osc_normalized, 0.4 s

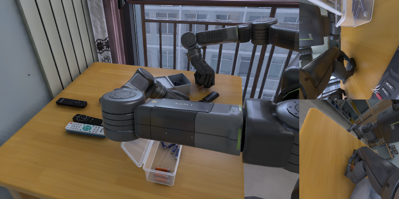R 484 -218 -2, -4 24 -97, -100 7 5, 0, tips 18 34 106, 19 55 108, 7 43 69, -9 40 61, -21 39 55. L 430 7 13, -5 -65 -76, 100 -8 0, 17, tips 13 -26 123, 14 -70 125, 7 -45 62, -10 -43 55, -22 -42 51. Base. Camera 54 589 573, 56 -59 -58, -75 -66 -5

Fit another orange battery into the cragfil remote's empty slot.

[0.001, 0.000, 0.066, 0.000, 0.000, 0.000, 1.00, 0.000, 0.000, 0.000, 0.000, 0.000, 0.000, 0.000, 0.007, -0.017, -0.005, 0.005, -0.019, -0.001, 0.007, -0.016, 0.000, 0.000, 0.000, 0.000, 0.000, 0.000, 0.95, 0.000, 0.000, 0.000, 0.000, 0.000, 0.000, 0.000, 0.000, 0.000, 0.000, 0.000, 0.000, 0.000, 0.000, 0.000, 0.000, 0.000, 0.000]
